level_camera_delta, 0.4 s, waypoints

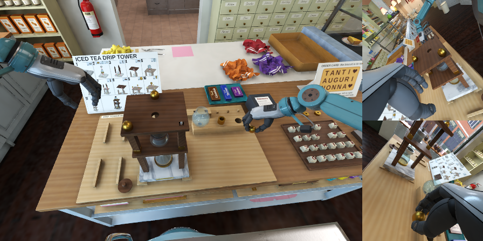R 285 516 377, -3 100 1, -93 -4 37, 19, tips 15 29 124, 23 62 126, 7 63 126. L -271 316 322, 0 100 0, -94 0 -35, 36, tips 16 -21 124, 24 -72 125, 6 -72 125. Base. Camera 1438, 0 78 63, 100 0 0

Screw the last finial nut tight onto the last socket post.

R386393458499448501485t501511497i499494498m500493498 L500500500500500500499t501501500m500500500
